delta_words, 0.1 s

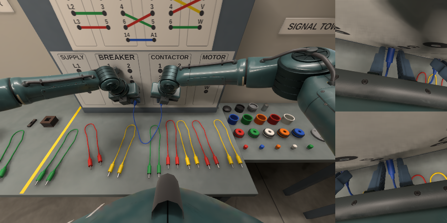R -25 396 482, -17 85 49, 98 20 -1, 24. L -151 396 481, 18 84 51, 98 -21 0, 24. Base. Head 0 44. Camera 490, 0 69 72, 100 0 0

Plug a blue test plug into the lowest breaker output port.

R left 2 tipaway 1 open 3 L left 1 down 1 tipaway 0 open 3
